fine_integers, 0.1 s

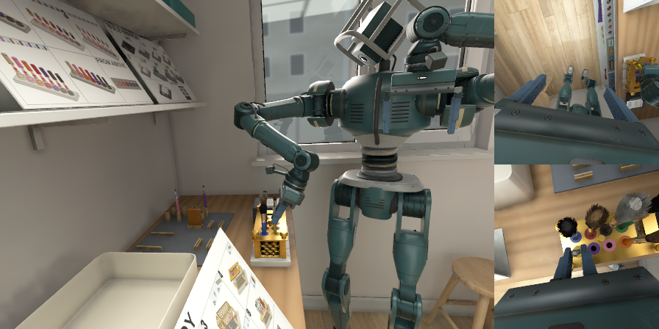R 426 -242 147, 20 -42 -88, -90 -44 0, 17. L 402 112 432, 0 0 -100, 0 -100 0, 110. Base. Camera 1093 108 517, -81 -54 -24, -54 84 -6
42647,-24191,14710,23893,-14951,5950,1735,40164,11185,43204,31414,27,9,11000,0,0,0

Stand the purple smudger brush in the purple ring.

42648,-24191,15260,23895,-14947,5946,1735,40165,11184,43202,31415,26,9,11000,11,-19,-1
